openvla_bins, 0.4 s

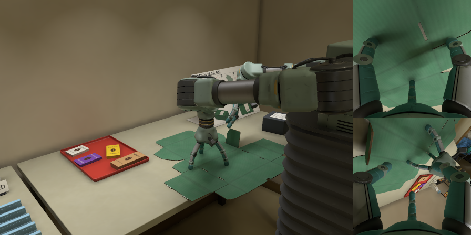R 199 10 1301, -48 87 -11, -61 -42 -67, 96, tips 0 -56 147, 48 28 147, -48 28 147. L 119 172 1226, 3 94 33, -78 23 -59, 142, tips 0 82 146, 71 -41 146, -71 -41 146. Base. Camera 1367, -3 -94 -33

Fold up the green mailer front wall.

165 163 83 186 113 112 172 128 128 128 128 128 128 128 128 128 128 128 128 128 128 128 240 128 128 128 128 128 128 128 128 128 128 128 128
